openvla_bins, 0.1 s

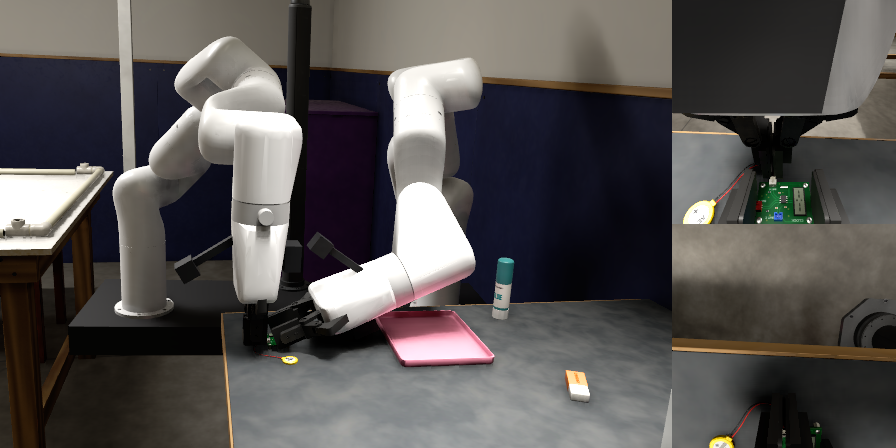R -110 140 881, -7 97 23, -25 -24 94, 2. L -67 142 903, -92 38 -14, -25 -24 94, 39. Camera 381, 4 -97 -24

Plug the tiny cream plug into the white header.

130 128 129 128 128 127 6 126 127 129 128 129 128 0
